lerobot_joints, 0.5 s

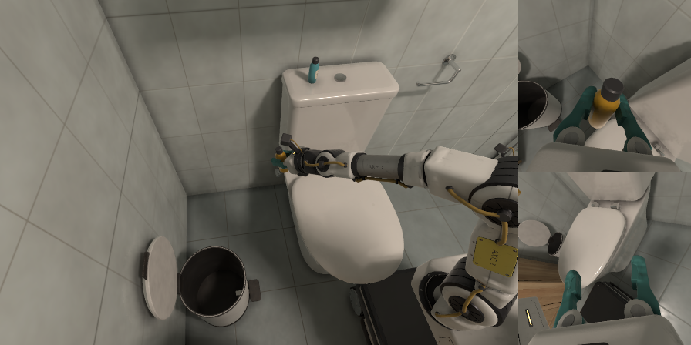R joints 2 9 -5 145 -87 -49 -122, 381 -73 652, 40 70 -59, 65 -67 -35, 72. L joints 32 17 -6 111 -31 -2 -146, 483 507 741, 63 50 -60, 63 -78 2, 22. Torso joints 325. Camera 13 636 1357, 57 -8 -82, -14 -99 0
{"right_j1.pos": 1.8, "right_j2.pos": 9.4, "right_j3.pos": -5.2, "right_j4.pos": 145.2, "right_j5.pos": -87.1, "right_j6.pos": -48.6, "right_j7.pos": -122.1, "right_grip.pos": 100, "left_j1.pos": 32.1, "left_j2.pos": 17.0, "left_j3.pos": -6.2, "left_j4.pos": 111.2, "left_j5.pos": -31.1, "left_j6.pos": -1.8, "left_j7.pos": -146.3, "left_grip.pos": 31, "t1.pos": 324.6}

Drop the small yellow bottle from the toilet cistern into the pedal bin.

{"right_j1.pos": 1.8, "right_j2.pos": 9.4, "right_j3.pos": -5.2, "right_j4.pos": 145.2, "right_j5.pos": -87.1, "right_j6.pos": -48.5, "right_j7.pos": -122.1, "right_grip.pos": 100, "left_j1.pos": 38.4, "left_j2.pos": 28.3, "left_j3.pos": -13.6, "left_j4.pos": 111.7, "left_j5.pos": -31.9, "left_j6.pos": -12.7, "left_j7.pos": -144.8, "left_grip.pos": 0, "t1.pos": 324.6}
